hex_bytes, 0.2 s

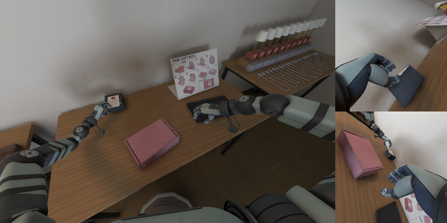R 157 453 336, -19 98 10, -86 -21 46, 30, tips 12 18 105, 18 60 105, 3 61 105, -10 61 102. L -372 560 501, 26 58 77, -20 81 -55, 22, tips 13 -23 104, 18 -57 105, 4 -59 105, -10 -59 102. Base. Camera 1455, 0 76 65, 100 0 0

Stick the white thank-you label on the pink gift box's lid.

800800800800800800A0680080080080080080080080080080080080080280891E8127FF801ABE7F683B80D8007E9806800800800800800800800800800
